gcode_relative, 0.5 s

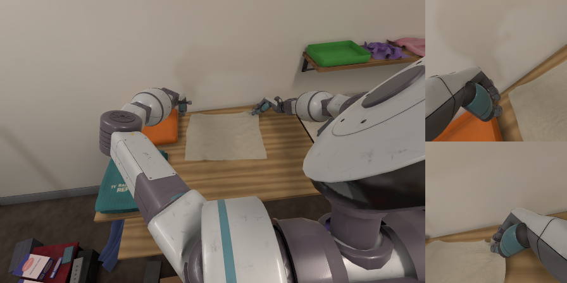R 1040 -82 812, 11 77 -62, 99 -14 0, 0, tips 22 50 154, 30 63 155, 11 61 155. L 1027 349 882, 18 -3 -98, -98 11 -18, 12, tips 21 -41 153, 30 -74 154, 6 -74 154. Base. Camera -30 212 1660, 71 -1 -71, -8 -99 -6

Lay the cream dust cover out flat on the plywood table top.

T1 G91 G1 X7.0 Y-4.3 Z-3.4
T2 G91 G1 X0.0 Y0.0 Z0.0 A0.0 B0.0 C0.0 S13.0
